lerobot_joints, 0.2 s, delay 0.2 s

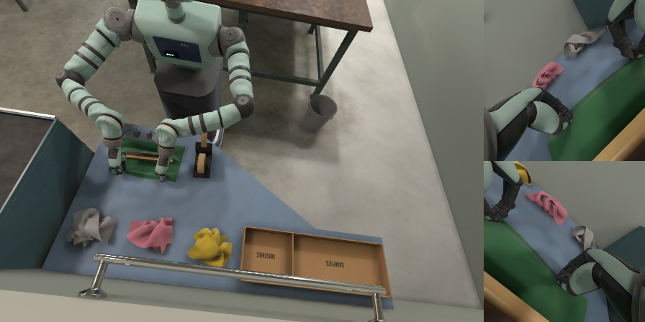R joints 75 47 -53 95 63 -86 88, 656 -122 16, 6 7 -100, 100 0 6, 0, tips 11 40 102, 16 45 104, 3 46 104. L joints 95 40 -79 89 67 -78 105, 655 34 15, 6 -7 -100, -100 0 -6, 0, tips 13 -40 102, 17 -45 104, 4 -47 104. Torso joints 118. Base. Camera 961 297 875, -44 5 -90, -12 99 11
{"right_j1.pos": 74.5, "right_j2.pos": 46.9, "right_j3.pos": -52.7, "right_j4.pos": 95.4, "right_j5.pos": 63.1, "right_j6.pos": -86.1, "right_j7.pos": 88.3, "right_grip.pos": 0, "right_thumb_x.pos": 11.4, "right_thumb_y.pos": 40.2, "right_thumb_z.pos": 101.6, "right_index_x.pos": 16.1, "right_index_y.pos": 44.7, "right_index_z.pos": 104.5, "right_middle_x.pos": 3.1, "right_middle_y.pos": 45.9, "right_middle_z.pos": 104.0, "left_j1.pos": 95.2, "left_j2.pos": 40.0, "left_j3.pos": -79.0, "left_j4.pos": 88.6, "left_j5.pos": 66.9, "left_j6.pos": -78.3, "left_j7.pos": 104.6, "left_grip.pos": 0, "left_thumb_x.pos": 12.8, "left_thumb_y.pos": -39.7, "left_thumb_z.pos": 101.7, "left_index_x.pos": 16.8, "left_index_y.pos": -45.0, "left_index_z.pos": 104.3, "left_middle_x.pos": 3.6, "left_middle_y.pos": -47.1, "left_middle_z.pos": 104.2, "t1.pos": 118.3, "forward.pos": 0.0, "left.pos": 0.0, "turn_left.pos": 0.0}

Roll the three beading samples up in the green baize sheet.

{"right_j1.pos": 75.7, "right_j2.pos": 44.4, "right_j3.pos": -53.0, "right_j4.pos": 91.3, "right_j5.pos": 60.9, "right_j6.pos": -84.1, "right_j7.pos": 86.6, "right_grip.pos": 0, "right_thumb_x.pos": 14.7, "right_thumb_y.pos": 52.8, "right_thumb_z.pos": 95.6, "right_index_x.pos": 16.8, "right_index_y.pos": 34.0, "right_index_z.pos": 99.5, "right_middle_x.pos": 3.6, "right_middle_y.pos": 40.8, "right_middle_z.pos": 101.7, "left_j1.pos": 94.7, "left_j2.pos": 39.9, "left_j3.pos": -78.6, "left_j4.pos": 85.5, "left_j5.pos": 65.1, "left_j6.pos": -75.3, "left_j7.pos": 101.6, "left_grip.pos": 0, "left_thumb_x.pos": 15.0, "left_thumb_y.pos": -52.2, "left_thumb_z.pos": 95.8, "left_index_x.pos": 16.6, "left_index_y.pos": -34.5, "left_index_z.pos": 99.7, "left_middle_x.pos": 3.8, "left_middle_y.pos": -41.6, "left_middle_z.pos": 102.1, "t1.pos": 118.3, "forward.pos": 0.0, "left.pos": 0.0, "turn_left.pos": 0.0}
